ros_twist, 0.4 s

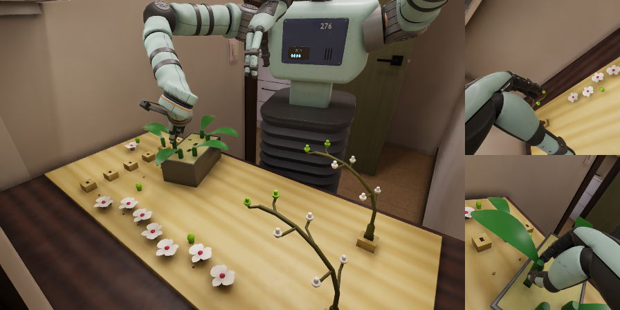R 404 -329 140, 6 -39 -92, -98 -18 1, 1, tips 13 31 104, 14 51 105, 5 38 53. L 466 -41 377, 0 0 -100, -100 0 0, 81, tips 13 10 103, 18 -89 104, 3 -89 105. Base. Camera 966 129 474, -79 -37 -49, -41 91 -3

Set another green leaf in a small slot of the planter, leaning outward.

right_twist: {linear: {x: -0.001, y: 0.000, z: -0.023}, angular: {x: 0.00, y: 0.00, z: 0.00}}
right_gripper: {position: 0.000}
right_thumb: {thumb_x: 0.000, thumb_y: 0.000, thumb_z: 0.000}
right_index: {index_x: 0.000, index_y: 0.000, index_z: 0.000}
right_middle: {middle_x: 0.000, middle_y: 0.000, middle_z: 0.000}
left_twist: {linear: {x: 0.000, y: 0.000, z: 0.000}, angular: {x: 0.00, y: 0.00, z: 0.00}}
left_gripper: {position: 0.081}
left_thumb: {thumb_x: 0.000, thumb_y: 0.000, thumb_z: 0.000}
left_index: {index_x: 0.000, index_y: 0.000, index_z: 0.000}
left_middle: {middle_x: 0.000, middle_y: 0.000, middle_z: 0.000}
cmd_vel: {linear: {x: 0.000, y: 0.000}, angular: {z: 0.000}}
